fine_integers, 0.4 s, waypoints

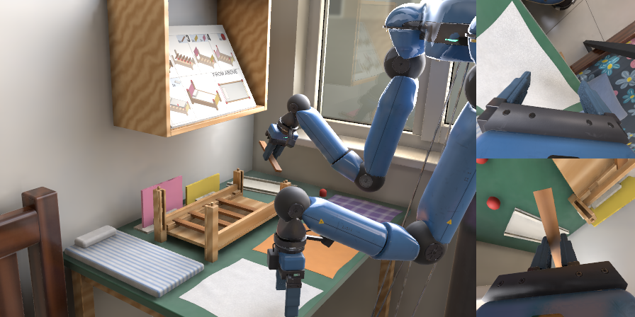R 413 -467 906, 32 -36 -88, 93 28 22, 21. L 486 219 786, 0 0 -100, 0 100 0, 94. Base. Camera 706 1154 1399, -11 -95 -29, -99 10 2
41342,-46740,90571,16290,20855,-1221,2143,48616,21868,78576,0,-31412,-7,9400,0,0,0

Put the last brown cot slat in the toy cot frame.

46362,-40189,91550,12075,24217,-1844,1877,48617,21865,78577,0,-31415,0,9400,0,2,1
